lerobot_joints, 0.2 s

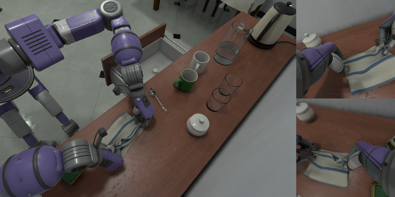R joints 121 3 -82 70 -95 69 -104, 547 184 862, -47 45 -76, 87 10 -48, 0, tips 15 38 125, 16 52 126, 7 45 63, -10 43 56. L joints -12 102 41 113 80 -45 53, 531 319 856, 0 -30 -95, -99 -16 5, 0, tips 15 -37 124, 16 -60 124, 7 -43 70, -10 -41 62. Torso joints 281. Camera 728 101 1545, -32 41 -85, 70 71 8
{"right_j1.pos": 121.2, "right_j2.pos": 2.9, "right_j3.pos": -82.2, "right_j4.pos": 69.9, "right_j5.pos": -94.9, "right_j6.pos": 69.0, "right_j7.pos": -103.8, "right_grip.pos": 0, "right_thumb_x.pos": 14.6, "right_thumb_y.pos": 37.5, "right_thumb_z.pos": 125.5, "right_index_x.pos": 16.5, "right_index_y.pos": 52.0, "right_index_z.pos": 125.8, "right_middle_x.pos": 6.6, "right_middle_y.pos": 44.9, "right_middle_z.pos": 62.6, "right_ring_x.pos": -10.0, "right_ring_y.pos": 43.4, "right_ring_z.pos": 55.6, "left_j1.pos": -11.8, "left_j2.pos": 101.8, "left_j3.pos": 40.8, "left_j4.pos": 112.6, "left_j5.pos": 80.3, "left_j6.pos": -45.2, "left_j7.pos": 52.9, "left_grip.pos": 0, "left_thumb_x.pos": 15.4, "left_thumb_y.pos": -37.5, "left_thumb_z.pos": 123.6, "left_index_x.pos": 15.9, "left_index_y.pos": -60.0, "left_index_z.pos": 124.4, "left_middle_x.pos": 6.7, "left_middle_y.pos": -43.2, "left_middle_z.pos": 69.8, "left_ring_x.pos": -10.3, "left_ring_y.pos": -40.6, "left_ring_z.pos": 62.4, "t1.pos": 280.8}

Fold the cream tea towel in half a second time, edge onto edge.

{"right_j1.pos": 121.2, "right_j2.pos": 2.0, "right_j3.pos": -82.0, "right_j4.pos": 67.9, "right_j5.pos": -94.6, "right_j6.pos": 69.0, "right_j7.pos": -105.1, "right_grip.pos": 0, "right_thumb_x.pos": 16.5, "right_thumb_y.pos": 54.1, "right_thumb_z.pos": 119.7, "right_index_x.pos": 19.4, "right_index_y.pos": 38.7, "right_index_z.pos": 120.2, "right_middle_x.pos": 6.6, "right_middle_y.pos": 44.9, "right_middle_z.pos": 63.4, "right_ring_x.pos": -10.0, "right_ring_y.pos": 43.5, "right_ring_z.pos": 55.6, "left_j1.pos": -11.9, "left_j2.pos": 101.9, "left_j3.pos": 40.8, "left_j4.pos": 112.6, "left_j5.pos": 80.3, "left_j6.pos": -45.1, "left_j7.pos": 52.9, "left_grip.pos": 2, "left_thumb_x.pos": 15.1, "left_thumb_y.pos": -36.0, "left_thumb_z.pos": 124.0, "left_index_x.pos": 15.3, "left_index_y.pos": -59.9, "left_index_z.pos": 124.7, "left_middle_x.pos": 6.7, "left_middle_y.pos": -43.3, "left_middle_z.pos": 71.2, "left_ring_x.pos": -10.3, "left_ring_y.pos": -40.6, "left_ring_z.pos": 63.5, "t1.pos": 280.7}
